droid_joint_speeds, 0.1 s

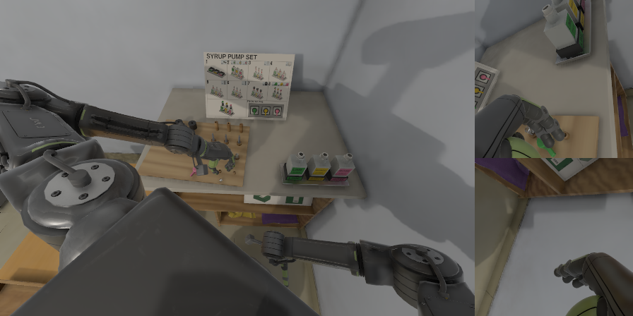R joints 57 2 -126 93 -135 94 -82, 240 -76 687, -35 -56 -75, 91 -4 -40, 96, tips 15 -12 123, 21 106 124, 4 106 125, -13 107 122, -28 104 102. L joints 76 93 -110 135 41 -35 40, 320 299 888, -2 -1 -100, -92 40 1, 27, tips 15 -26 124, 24 -68 125, 7 -68 125, -10 -40 66, -21 -39 60. Torso joints 458. Base. Head 37 53. Camera 79 48 1419, 48 36 -80, 61 -79 0

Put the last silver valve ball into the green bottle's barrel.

[0.00, 0.00, 0.00, 0.01, 0.00, 0.00, 0.01, 0.00, 0.000, 0.000, 0.000, 0.000, 0.000, 0.000, 0.000, 0.000, 0.000, 0.000, 0.000, 0.000, 0.000, 0.000, 0.000, -0.22, -0.15, -0.25, -0.21, -0.76, 0.30, 0.51, 0.72, 0.000, 0.000, 0.000, 0.000, 0.000, 0.000, 0.000, 0.000, 0.000, 0.000, 0.000, 0.000, 0.000, 0.000, 0.000, 0.000, 0.000, 0.000, 0.00, 0.00, 0.00]
